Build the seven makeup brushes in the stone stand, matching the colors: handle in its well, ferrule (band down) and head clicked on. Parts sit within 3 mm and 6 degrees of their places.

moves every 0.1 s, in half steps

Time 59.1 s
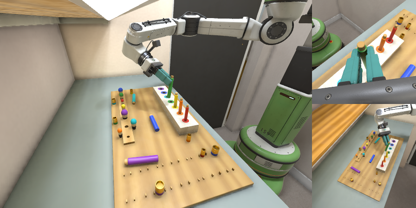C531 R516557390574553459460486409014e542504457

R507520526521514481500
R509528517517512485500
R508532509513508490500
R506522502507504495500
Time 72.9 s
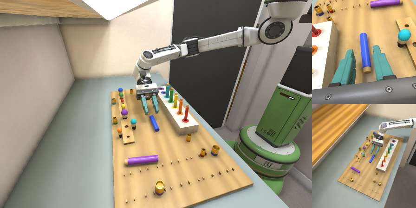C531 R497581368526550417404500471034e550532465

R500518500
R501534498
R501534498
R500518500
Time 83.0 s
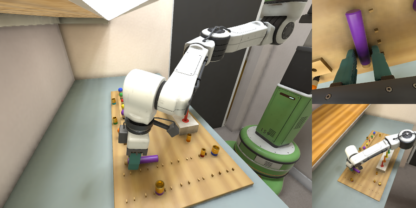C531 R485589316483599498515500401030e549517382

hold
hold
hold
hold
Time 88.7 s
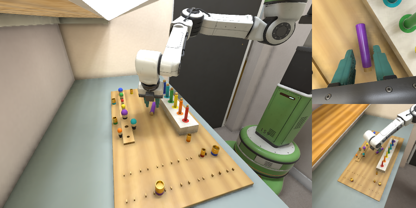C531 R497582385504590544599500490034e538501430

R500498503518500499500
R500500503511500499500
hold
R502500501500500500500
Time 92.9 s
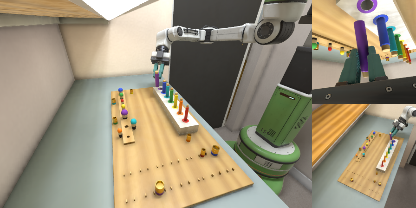C531 R502563422483572433598503478018e585522507

R525504530463502504500e566576514
R522506527468500505500e556570506
R517508521475500503500
R513508513482500501500
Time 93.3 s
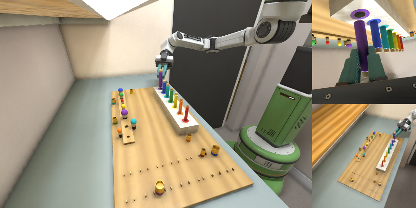C531 R506564428480554418597501477018e598536509

R506506505
R502502501497500500500
R500500500
hold
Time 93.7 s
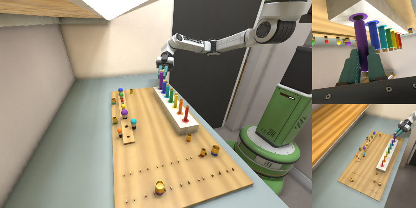C531 R507565429480550416597500477018e599539508

hold
R500506500
R500512500
R500514500
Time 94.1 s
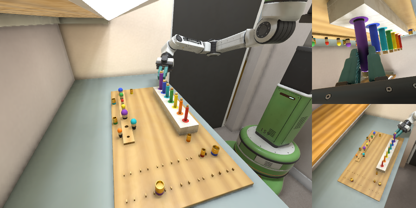C531 R507566429480550416597500477018e599540508

R501514498
R501522498
R500530500
R502528501
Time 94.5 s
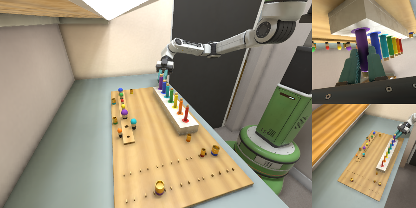C531 R507572429480550416597500477018e600543507

R502522501e501504498
R500512500
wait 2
R500500500500500500510
hold
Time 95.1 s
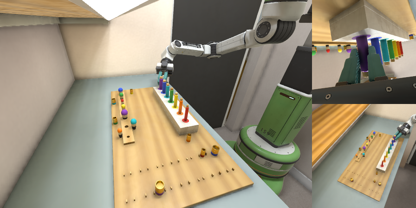C531 R507574429480550416597500477018e600543507

hold
hold
hold
hold
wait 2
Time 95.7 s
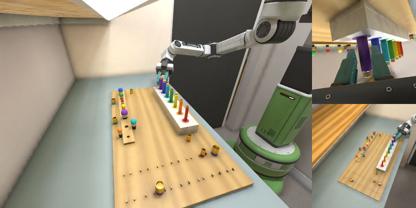C531 R507574429480550416597500477028e600543507

R498474499504500498500
R498444496508500499500
R497418488512500497500e476430517
R499408476517500495500e465410515
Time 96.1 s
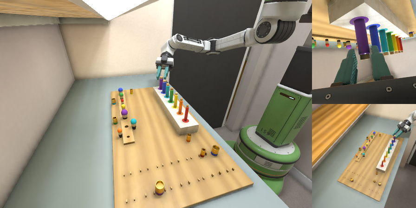C531 R507564428481555418597500477028e597535509

R500408459521500496500e455400508
R503420441524500496500e445398495
R505438423525500494500e437400483
R508458409526500493500e428406468
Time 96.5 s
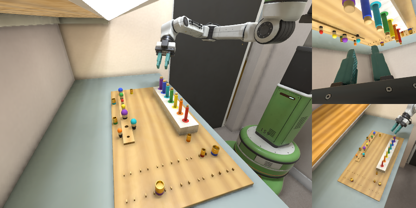C531 R507547416483568429597500477028e586514509

R512476402525500494500e424418455
R514488399525500494500e422420443
R520502398523500493500e423432433
R524506399522500495500e425442425
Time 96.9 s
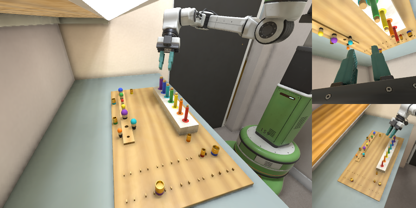C531 R510544395487581443597500477028e570497497

R529514400522500495500e428452420
R530520401521500496500e432460415
R533526404519500495500e435470408
R536528406519500495500e439476400
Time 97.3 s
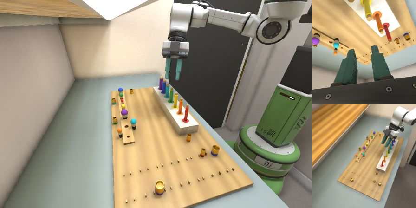C531 R516548374490589456597500477028e555488479

R538532407519500495500e444482397
R538534407518500497500e449488393
R539538409518500497500e455498390
R541540410518500497500e461502385
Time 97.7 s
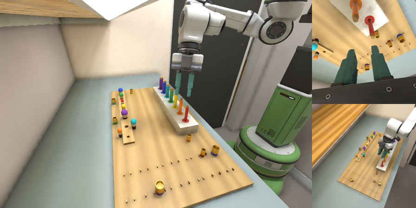C531 R525556354493595469597500477028e544486456

R541544413517500495500e468510383
R540546414518500497500e476512379
R538552417519500495500e483520377
R535556421519500495500e492526376
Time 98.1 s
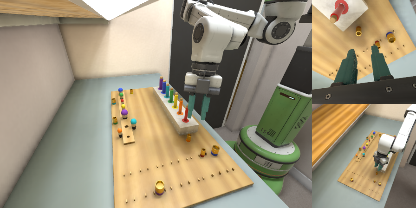C531 R533566336496598483597500477028e539488430

R529560431521500496500
R522560446521500496500
R512552466517500495500
R502542484512500497500
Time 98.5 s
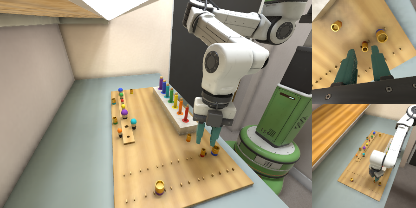C531 R538578324500600497597500477028e540496409

R499522494
hold
R502500501500500500500
hold
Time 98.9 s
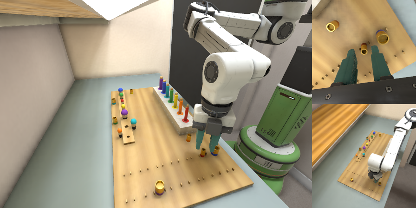C531 R538581324500600500597500477028e540498406

R500502500
R500518500
R500534500500500500472e500516497
R500532500e501512493
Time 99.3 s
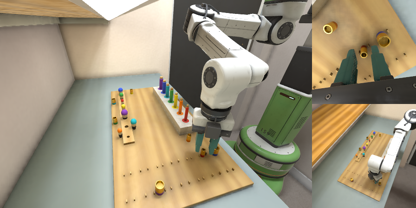C531 R538585324500600500597500477028e540500405

R500516500
R500506500
hold
hold
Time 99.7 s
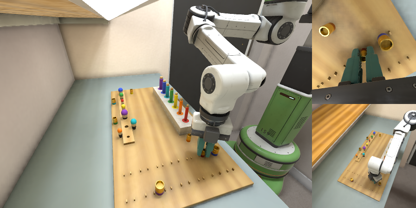C531 R538588324500600500597500477013e540501405

hold
hold
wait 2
R498478509
R497456520
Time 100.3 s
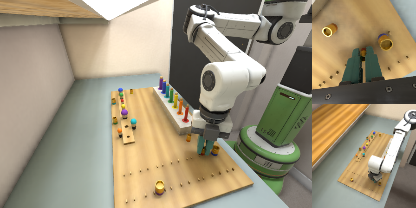C531 R537585325500600500597500477012e540500406

R493438535
R491432549e498448554
R488430560
R486434566
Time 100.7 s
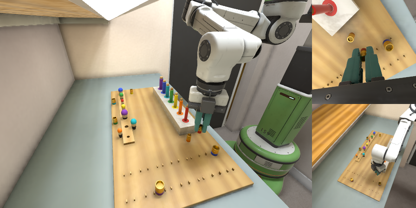C531 R535571335500600500597500477012e539490417

R484440569
R481444572e508460570
R481454569e510464567
R482466565e511472560
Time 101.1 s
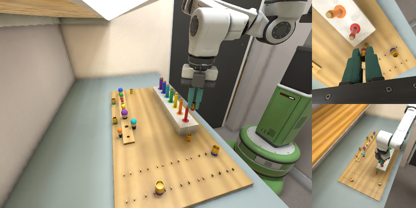C531 R531560350500600500597500477012e541482432

R486482550
R490494535
R495500519
hold
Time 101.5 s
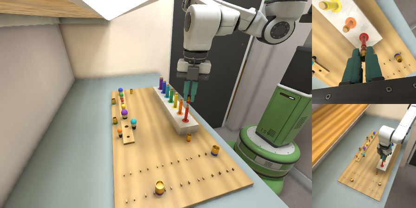C531 R529559357500600500597500477012e542480439

hold
hold
R500506500
R500512500
R500514500
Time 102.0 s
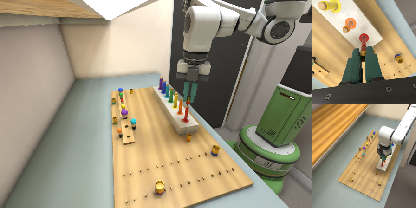C531 R529560357500600500597500477012e542481439

R500512500
R501508498
hold
R500500500
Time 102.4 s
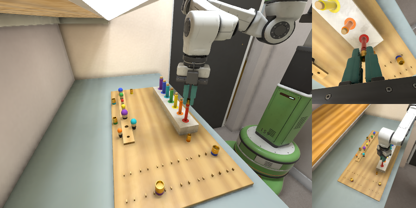C531 R529562356500600500597500477012e541482439

hold
R500500500
R500508500
R500514500
R500518500
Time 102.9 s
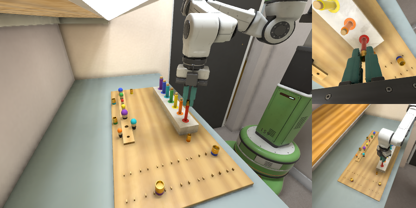C531 R529563356500600500597500477012e541483439

R500518500
R502520501
hold
hold
R500502503e503492500
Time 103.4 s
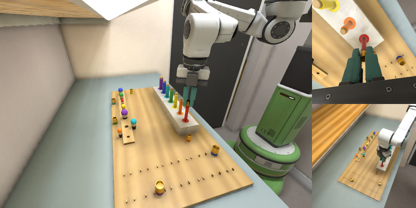C531 R529563356500600500597500477012e541484439

R500486503
R500484503
R502488501
hold
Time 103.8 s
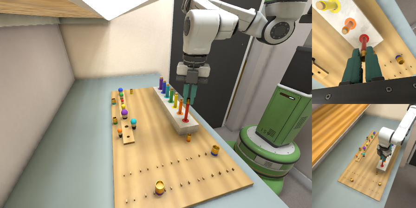C531 R529561357500600500597500477012e542481439

hold
hold
hold
R500508500
R500516500500500500510
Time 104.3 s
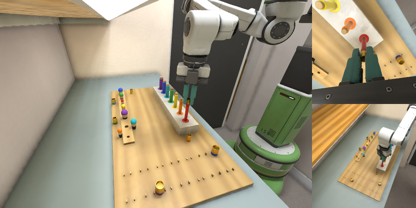C531 R529562356500600500597500477012e541482439

R500514500
hold
hold
hold
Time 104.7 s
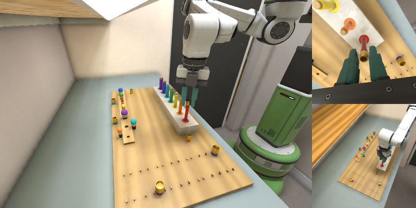C531 R529564356500600500597500477022e541483439

hold
R498508486
R494520469
R492542455
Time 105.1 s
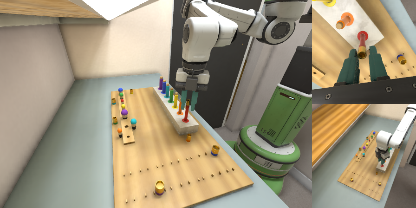C531 R528567352500600500597500477022e540485436

R493556448500500500508e488538444
R501560447e491538444
R509552451e494534449
R511540463
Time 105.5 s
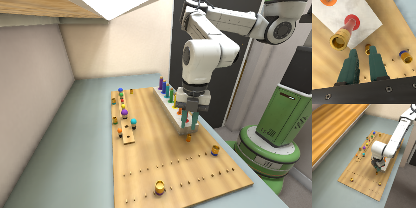C531 R528577343500600500597500477022e538493424

R512530476
R506516489
hold
R500498500
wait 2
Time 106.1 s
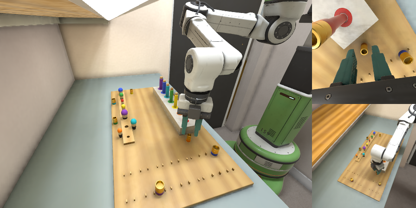C531 R530582339500600500597500477030e538496421

hold
R500518500
R501536498500500500470
R501534498
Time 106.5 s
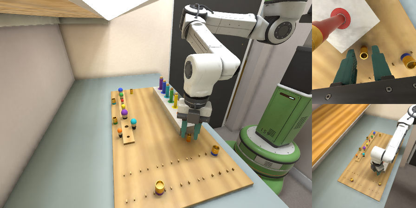C531 R530586339500600500597500477030e538498420

R500518500
hold
hold
hold
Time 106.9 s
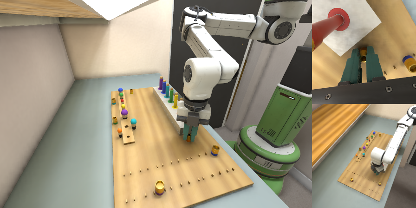C531 R530588339500600500597500477014e538500420

hold
R497476500
R493450499500502500500e503464505
R485426503500504500500e505450509
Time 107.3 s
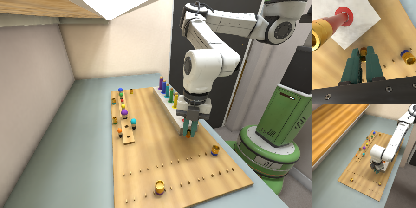C531 R529581339500600500597500476014e538497421

R477416510500506500500e506450515
R467412519500508500500e507452523
R462416529500510500500e508456529
R461424543500512500500e510456539
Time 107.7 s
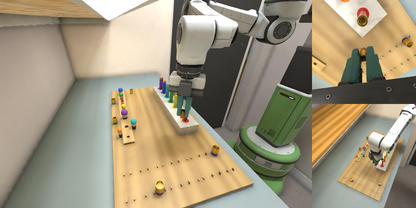C531 R522563344500600500595500470014e539487425

R468434556500514500500
R490452571500516500500
R512472581501518498500
R528494581501518498500
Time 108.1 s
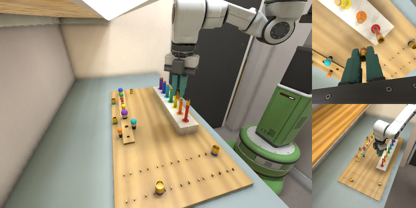C531 R520554359500600500591500459014e542479439

R533508567501514498500
R527520547500510500500e504524552
R518524529500506500500
R507518513
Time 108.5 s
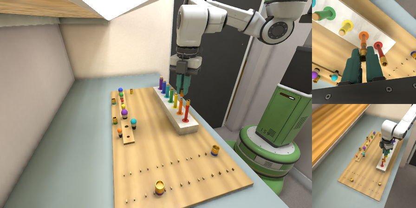C531 R525558369500600500588500453014e544482450

hold
hold
hold
R501506498
R500512500
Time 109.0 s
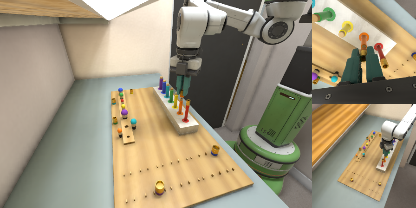C531 R525560368500600500588500453014e544483451

R502514501
R502512501
R500508500
hold
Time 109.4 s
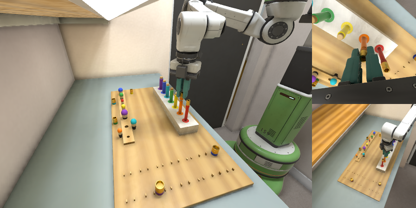C531 R525562369500600500588500453014e543484451

hold
hold
R500508500
R500516500
R501518498
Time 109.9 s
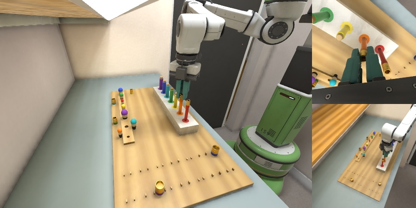C531 R525563368500600500588500453014e543485450

R502518501
R502520501
hold
hold
R502502501
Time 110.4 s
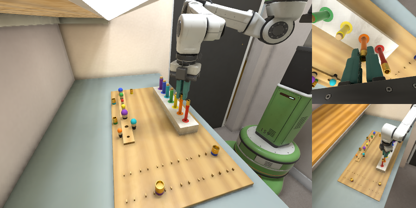C531 R525563368500600500588500453014e543485450

R502486501
R502484501
hold
hold
hold
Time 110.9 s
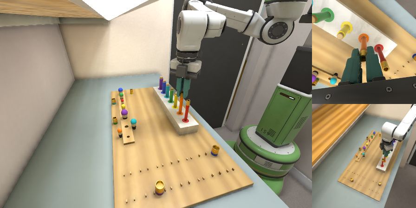C531 R525561368500600500588500453014e543485451

R500508500
R500516500500500500510
R500512500e500498497
Re501492496
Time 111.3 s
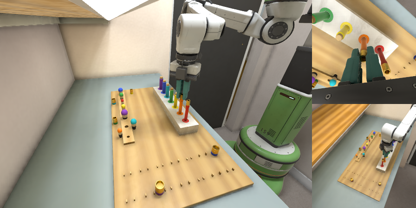C531 R525563369500600500588500453017e543485450

R500502500
hold
hold
R499472502500504500500
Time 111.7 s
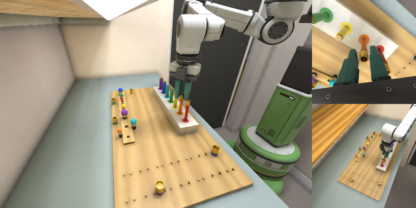C531 R525564368500600500588500453024e543485450

R492446507500506500500
R472440529500508500500
R449452554500510500508
R433476572500512500500e518490542
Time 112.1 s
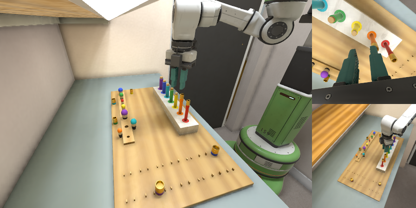C531 R520553374500600500585500448024e546480455

R427500575500510500500e513504538
R426518577500508500500e510518539
R428524578500508500500e507524533
R428528578502508501500e504526527
